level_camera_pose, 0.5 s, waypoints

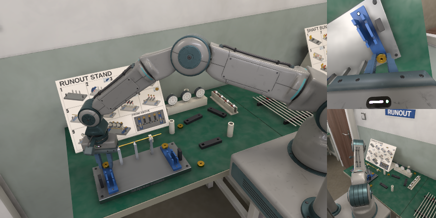R -244 624 611, 0 100 -1, -100 0 -4, 25. Base. Camera 668, -3 55 84, 100 6 0
R439656403500600499400500496025 B500500500

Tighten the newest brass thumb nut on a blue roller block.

R439656402500600499413500550040
